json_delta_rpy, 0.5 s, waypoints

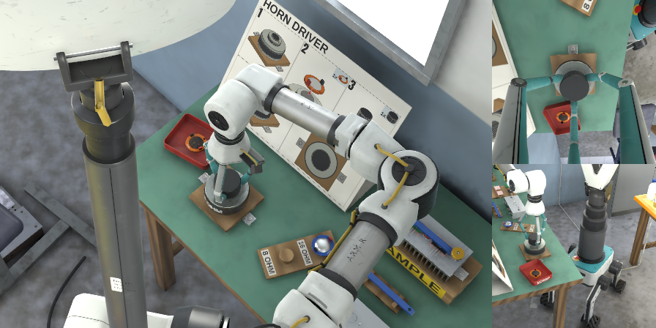R 530 -50 75, 0 0 -100, -38 92 0, 52, tips 0 -31 199, 28 16 199, -29 17 199. Camera -304 -195 1630, 50 6 -87, 19 -98 3

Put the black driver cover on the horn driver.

{"arm": {"position": {"x": -1.2, "y": 0.6, "z": -0.3}, "rotation": {"roll": 0.0, "pitch": 0.0, "yaw": -35.9}, "grip": 0.21, "thumb": {"thumb_x": 0.0, "thumb_y": 23.7, "thumb_z": -6.0}, "index": {"index_x": -30.9, "index_y": -17.3, "index_z": -10.9}, "middle": {"middle_x": 30.1, "middle_y": -20.8, "middle_z": -11.0}}}
